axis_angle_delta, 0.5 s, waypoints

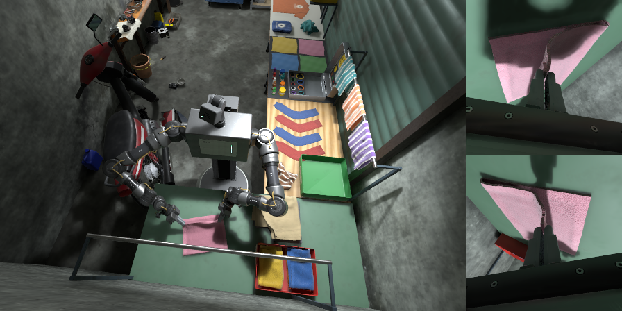R 511 -185 873, 33 61 -72, -80 -22 -55, 3. L 466 37 870, 60 -36 -72, 80 21 56, 4. Base. Camera 771 124 2278, -48 -3 -88, -9 100 2

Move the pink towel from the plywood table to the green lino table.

right position: -2.3 -0.6 -3.6; rotation: -0.20 0.98 -0.02 3.6; gripper: 0.3
left position: -1.9 -0.5 -3.1; rotation: -0.31 0.95 0.01 4.1; gripper: 0.3
